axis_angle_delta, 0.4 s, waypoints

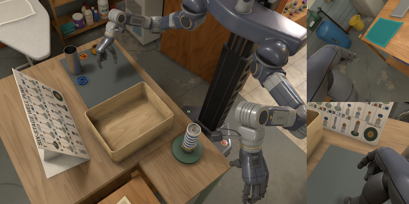R 476 -387 135, 9 42 -90, 98 -21 0, 43, tips 15 7 124, 15 86 126, 6 43 75, -10 40 66, -22 39 59. L 556 437 331, -1 0 -100, -50 -87 0, 96, tips 15 12 123, 21 -106 124, 4 -106 125, -13 -107 122, -28 -104 102. Base. Camera 965 438 1126, -42 -41 -81, -74 67 5

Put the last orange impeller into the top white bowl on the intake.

right position: 0.4 -14.9 -2.9; rotation: -0.04 0.01 -1.00 9.0; thumb: 0.0 0.0 0.0; index: 0.0 0.0 0.0; middle: 0.0 0.0 0.0; ring: 0.0 0.0 0.0; little: 0.1 0.0 0.0
left position: 0.0 0.0 0.0
